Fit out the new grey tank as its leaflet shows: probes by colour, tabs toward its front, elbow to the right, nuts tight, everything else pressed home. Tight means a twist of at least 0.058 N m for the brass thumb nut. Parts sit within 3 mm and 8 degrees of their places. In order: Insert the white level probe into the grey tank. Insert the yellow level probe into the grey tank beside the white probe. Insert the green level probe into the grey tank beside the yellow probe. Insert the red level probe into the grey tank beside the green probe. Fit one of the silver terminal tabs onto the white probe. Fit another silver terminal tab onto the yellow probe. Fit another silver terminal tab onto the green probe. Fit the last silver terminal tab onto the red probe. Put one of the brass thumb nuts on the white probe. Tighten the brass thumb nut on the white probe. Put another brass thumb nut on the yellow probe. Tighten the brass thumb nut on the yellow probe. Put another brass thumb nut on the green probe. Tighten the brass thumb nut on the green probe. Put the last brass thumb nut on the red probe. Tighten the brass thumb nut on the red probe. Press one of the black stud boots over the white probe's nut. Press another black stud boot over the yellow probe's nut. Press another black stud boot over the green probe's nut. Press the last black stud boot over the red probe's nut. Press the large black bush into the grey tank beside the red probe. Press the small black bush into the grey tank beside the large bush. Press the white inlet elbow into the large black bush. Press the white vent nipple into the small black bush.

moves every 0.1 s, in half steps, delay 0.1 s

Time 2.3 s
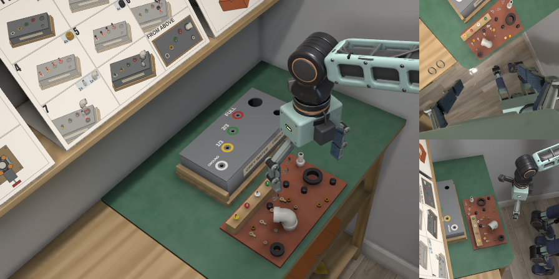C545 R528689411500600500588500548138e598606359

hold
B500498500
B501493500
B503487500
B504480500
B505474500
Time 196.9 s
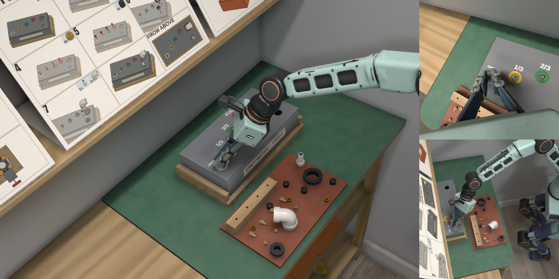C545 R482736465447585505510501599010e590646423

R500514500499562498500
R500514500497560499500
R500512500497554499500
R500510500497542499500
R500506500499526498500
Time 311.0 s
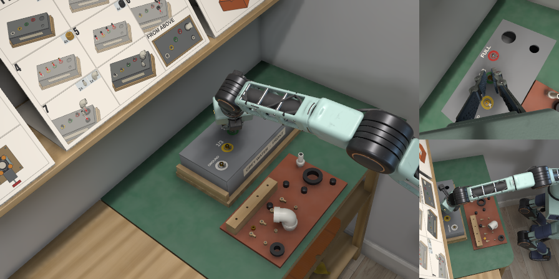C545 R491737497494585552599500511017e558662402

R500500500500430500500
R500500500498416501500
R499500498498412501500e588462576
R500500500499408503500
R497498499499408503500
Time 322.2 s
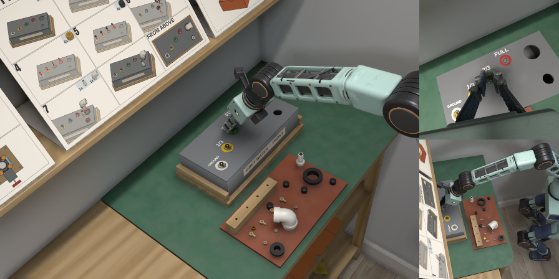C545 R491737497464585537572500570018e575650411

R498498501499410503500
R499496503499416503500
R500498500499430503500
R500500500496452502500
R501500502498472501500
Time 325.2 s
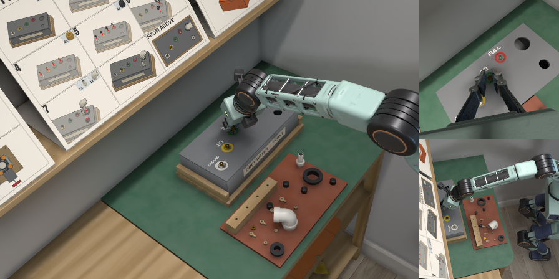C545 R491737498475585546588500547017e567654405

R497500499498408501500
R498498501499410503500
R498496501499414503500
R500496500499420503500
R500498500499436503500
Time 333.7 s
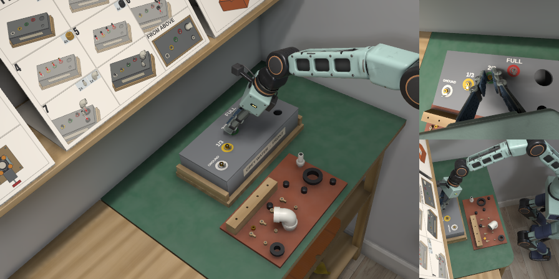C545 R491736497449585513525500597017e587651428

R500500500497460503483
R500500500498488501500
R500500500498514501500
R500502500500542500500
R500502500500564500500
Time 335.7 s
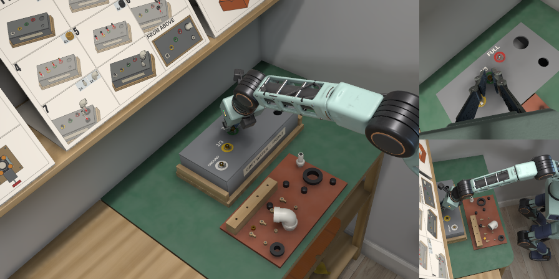C545 R491737497477585547590500544017e566655405

R500498500499410503500
R499498498499408503500
R498498501499412503500
R498498501498418501500e541540587
R500498500498434501500
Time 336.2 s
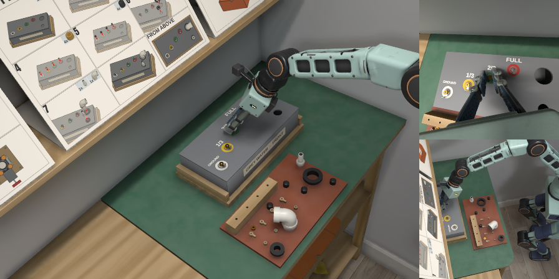C545 R491736497449585515528500596017e587651428

R500498500499454503483
R501500502499482503500
R500500500498510501500
R498502501500538500500
R500502500500560500500
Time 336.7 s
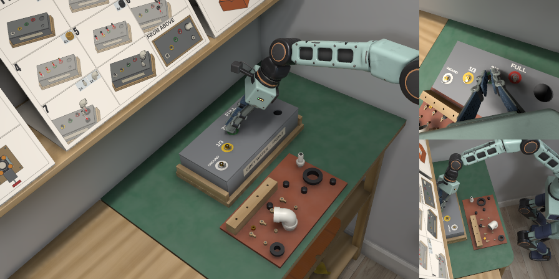C545 R491736498447584504509501600011e590657437

R500504500499576498500
R500504500497584499500
R500504500497588499500
R502504499499592498500
R500502500500590500500
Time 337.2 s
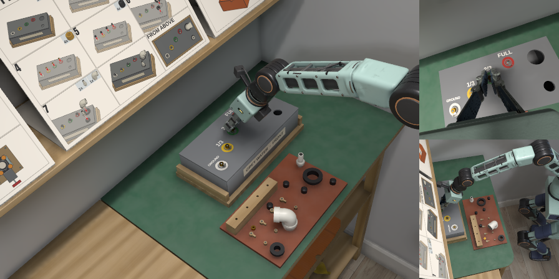C545 R491737497464585539575501567010e578649415

R500502500500586500500
R500502500500574500500
R500500500500556500500
R500500500500534500510
R500500500500504500507
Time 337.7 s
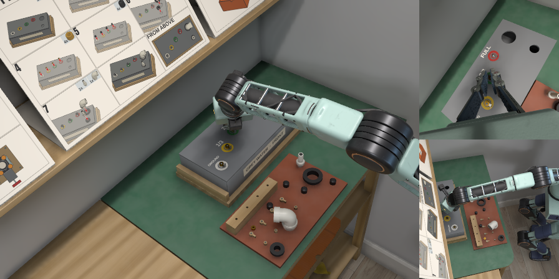C545 R491737497497585552600500506010e558662402

R500502500500480500500
R500500500500454500500
R500500500500432500500
R502500499499418503500
R502502499498412501500
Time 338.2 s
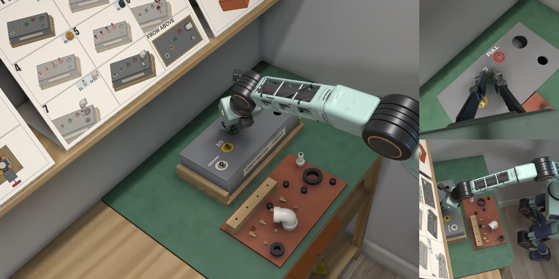C545 R491737497479585548591500541017e565656404

R500500500498410501500
R497498499498408501500
R498496501499410503500
R498496501499414503500
R500498500499428503500e527544575
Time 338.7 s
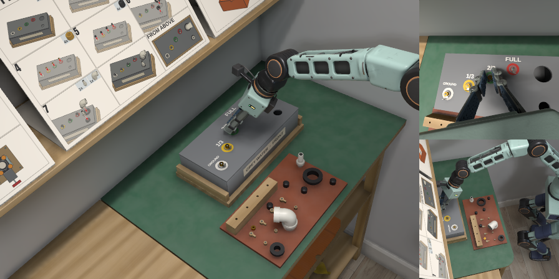C545 R491736497450585516531500595017e587650427

R501500502496450502500
R499500498498470501500
hold
hold
hold
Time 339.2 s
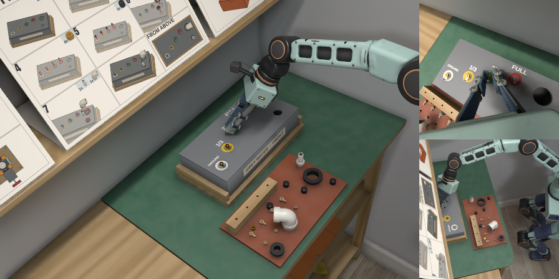C545 R491736497447585499498500600017e590658438

R501502502498512501483
R501502502500526500500
R500500500500548500500
R500500500500568500500
R500502500499580498500
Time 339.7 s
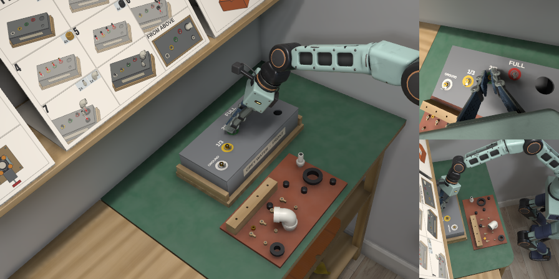C545 R491736497448584513525501597011e589654433

R500502500499586498500
R500502500499592498500
R501502502499592498500
R501500502500588500500
R500500500502582499500
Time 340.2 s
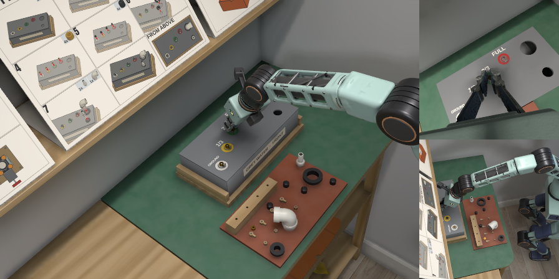C545 R491737498475585546588501547010e571651409

R500500500502570499500
R500500500502548499500
R500500500501522502510
R500500500501494502507
R500500500501468502500
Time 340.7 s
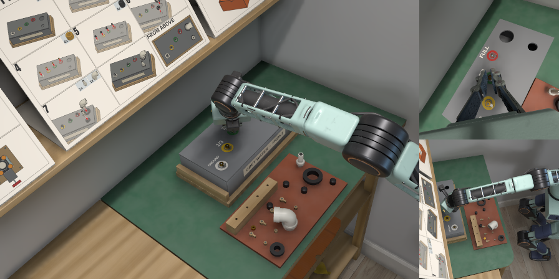C545 R491737497498585553600500504016e556665402

R502500499498444501500
R503500501498426501500
R500500500498416501500
R497500499500410500500
R497498499500408500500
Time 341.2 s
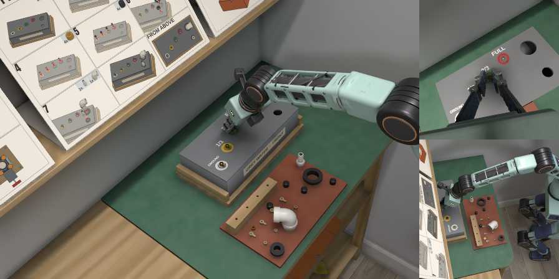C545 R491737498468585541579500561018e571651409

R500498500498408501500
R498496501497414503500
R498498501497420503500
R500498500499438503500
R500500500499458503483
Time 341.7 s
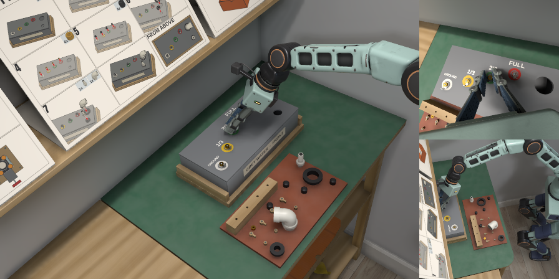C545 R491736498447585506513500599018e589654433

R500500500498488501500
R500502500498516501500
R500502500500542500500e487464453
R500502500499564498500
R500504500499580498500
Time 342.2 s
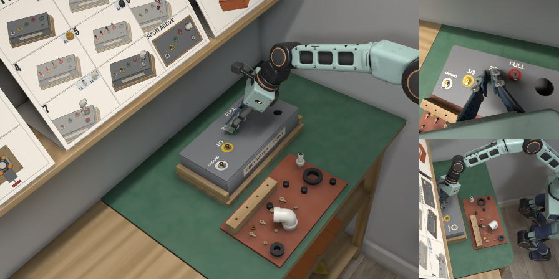C545 R491736497448584511522501598011e590654434

R500504500499586498500
R503504501499588498500
R503504501500592500500
R503502501500590500500
R500502500499584498500
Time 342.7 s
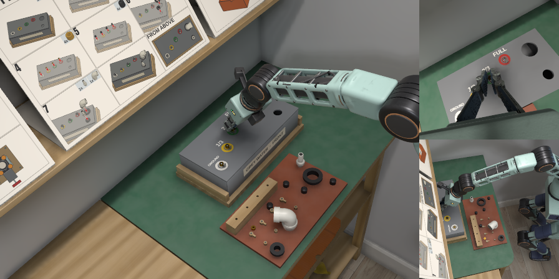C545 R491737498473585545587501550010e573651409

R500502500500572500500
R502500499502552499500
R502500499502528499510
R500500500500502500507
R500500500500476500500
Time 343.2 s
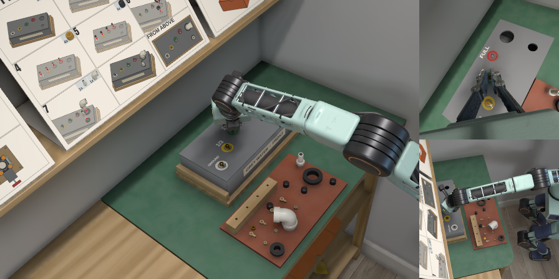C545 R491737497498585553600500504014e557664402

R501500502500448500500
R500502500498428501500
R500502500498416501500
R499500498498412501500
R499498498498408501500
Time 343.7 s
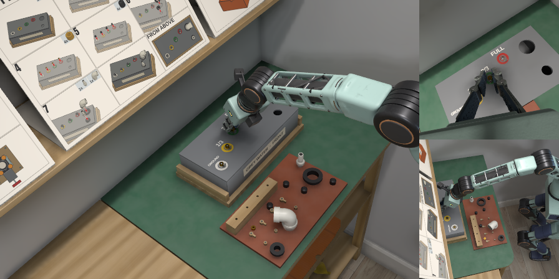C545 R491737498470585542581500558017e570652408

R500496500499406503500
R498496501499412503500
R498496501499416503500
R498498501499432503500
R501500502499456503483
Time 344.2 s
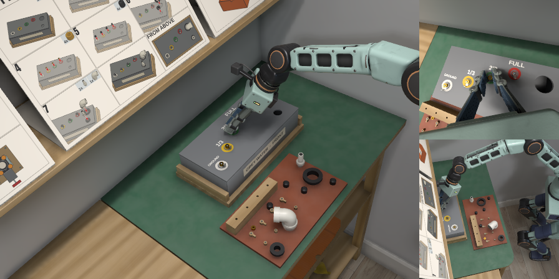C545 R491736498447585508515500599017e589653433

R500500500498484501500
R500502500498512501500
R500502500500538500500
R500502500499558498500
R501502502499570498500
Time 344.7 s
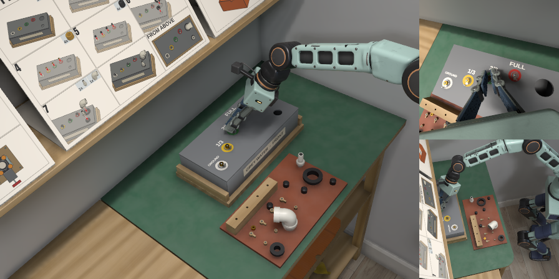C545 R491736497447584510520501598010e590654435

R503502501500574500500
R503502501500562500500
R502502499498544501510
R500502500498526501507
R500500500
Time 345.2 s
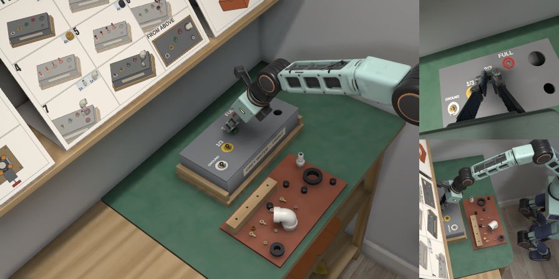C545 R491737498461585536568501573017e580649417

hold
hold
R501500497500504500500
R506498493500512500500
R508498488500516500500
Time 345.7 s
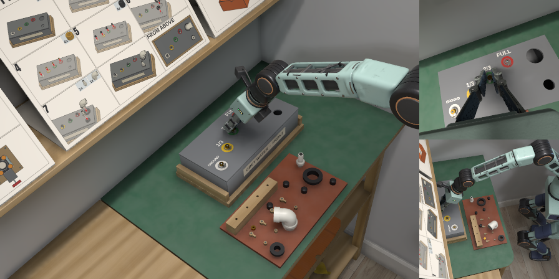C545 R491737497462585537572501570017e578649415

R508496488499516498500
R508498492499496498500
R506502500500464500500
R510502509500438500500e556498568
R507500512500422500500
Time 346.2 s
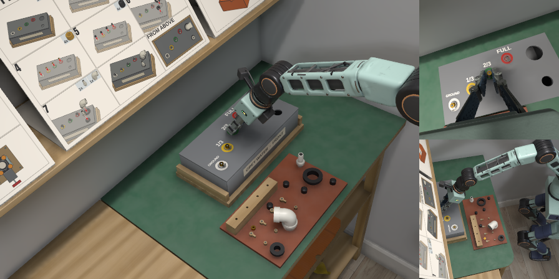C545 R493737496459585533564501577017e581647414

R503498512500418500500
R501498513499424503500
R498498510499438503500
R499498509499456503500
R500498504499474503500
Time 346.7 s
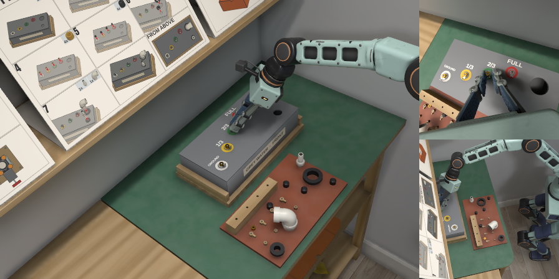C545 R494736499447585502504500600017e592655436

hold
R499502498
R494500492
R490500491
R487502495
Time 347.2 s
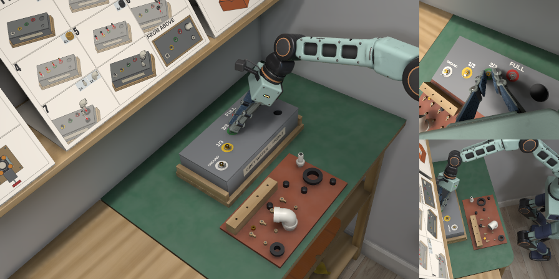C545 R494736498446584498497501600017e593658440

R487504499
R489504500
hold
hold
R500500500
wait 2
R500500500500502500500
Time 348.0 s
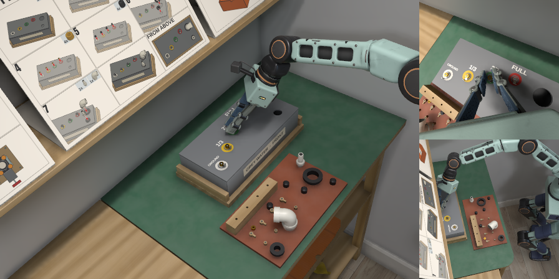C545 R491736498446584498497501600017e591659440

R500500500500504500483
hold
hold
hold
R500498500
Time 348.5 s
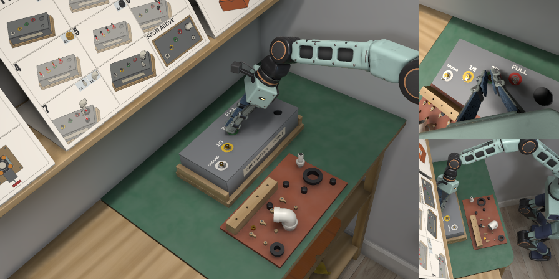C545 R491736497446584499499501600011e591659439

hold
R500500500500502500500
R500504500500512500500
R500508500500524500500
R500510500499544498500
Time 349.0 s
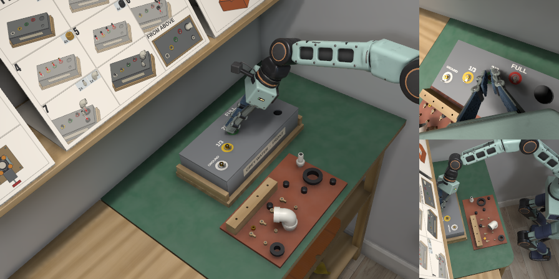C545 R491736497446584502505501600011e591657438

R500512500499560498500
R500512500499566498500
R500512500499564498500
R500508500497550499500
R500506500497534499500
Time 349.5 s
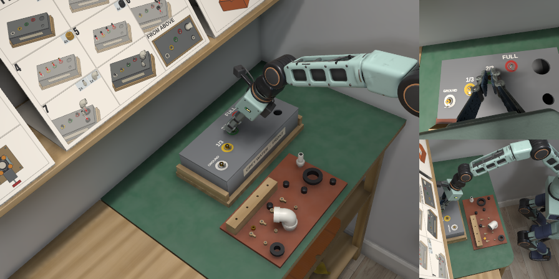C545 R491737497456584530556500583010e584649422

R500502500498518501500
R500498500500506500510
R500498500500500500506
R500498500500500500500
hold
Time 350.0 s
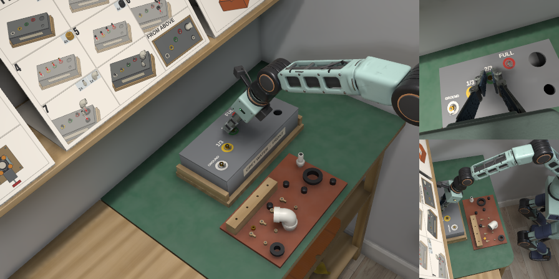C545 R491737497459585534565501576017e580649417

R500500500500498500500
R498500501500482500500
R498500501500462500500
R501502502499440498500
R500500500498426501500
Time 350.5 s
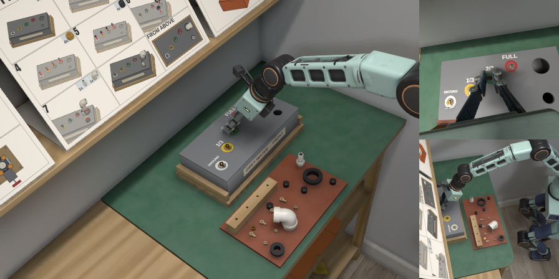C545 R490737497454585526549500587017e583649421

R500500500499434503500
R500498500499450503500
R497498499498472501500
hold
hold
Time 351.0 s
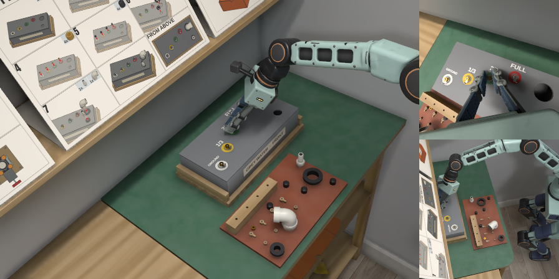C545 R491736498447585502506501600017e590657437

hold
hold
R502502499500484500500
R503502497500472500483
R503504501500480500500
hold
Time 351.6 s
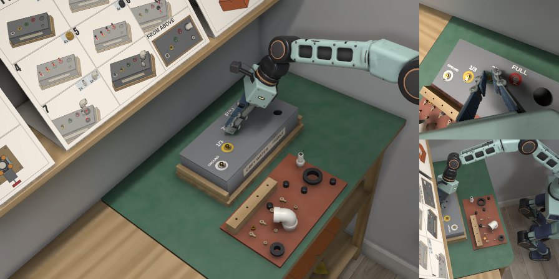C545 R491736498447585497496501600016e591660440

hold
hold
hold
hold
R500504500500508500500
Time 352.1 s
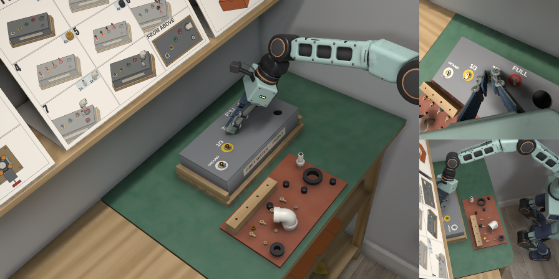C545 R491736498447585495493501600011e591661441

R500508500500518500500
R500510500500534500500
R500512500500546500500
R500512500499556498500
R500512500499562498500
